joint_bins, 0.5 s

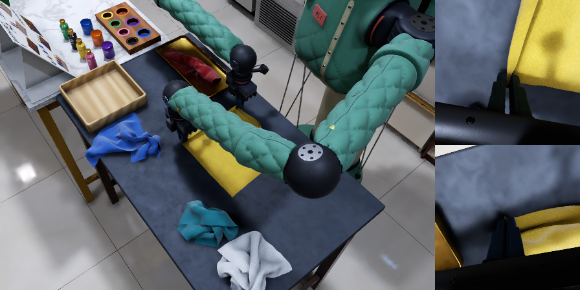R joints 90 37 -111 142 -108 77 -80, 429 -68 28, 0 1 -100, -12 99 1, 2. L joints 94 24 -109 108 87 -72 -90, 675 -38 27, -1 0 -100, -11 99 0, 7. Torso joints 626. Base. Camera 992 712 1104, -30 -50 -81, -86 51 0

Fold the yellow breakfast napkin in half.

127 130 125 127 125 129 125 37 124 126 129 126 125 132 128 78 128 128 128 128
